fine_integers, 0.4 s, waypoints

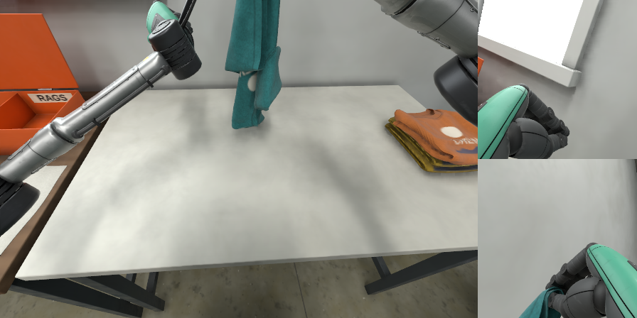R 645 -77 504, 86 -42 -29, 26 -11 96, 0, tips 16 39 125, 21 53 126, 4 49 126, -13 47 121, -27 49 110. L 726 78 277, 86 -32 -40, -47 -80 -37, 0, tips 13 -41 125, 21 -48 125, 4 -50 125, -13 -51 122, -28 -53 110. Base. Head -4 36. Camera 175 -6 423, 67 -6 -74, -7 -100 1
64532,-7707,50397,16327,10372,7554,0,1594,3919,12495,2147,5310,12642,416,4888,12593,-1282,4678,12141,-2710,4877,10955,72635,7806,27677,-24063,9816,-17021,0,1302,-4090,12489,2098,-4842,12489,372,-4977,12525,-1272,-5079,12196,-2802,-5293,10955,0,0,0,-684,6300

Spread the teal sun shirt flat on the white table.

64521,-7705,50413,16299,10317,7510,0,1737,6438,11424,1966,3735,12001,479,4292,12245,-1282,4674,12142,-2709,4964,10954,72627,7810,27681,-24098,9713,-16965,37,1502,-4641,12391,2093,-4956,12494,454,-4987,12528,-1272,-5087,12195,-2797,-5300,10955,0,-46,-4,-734,6406
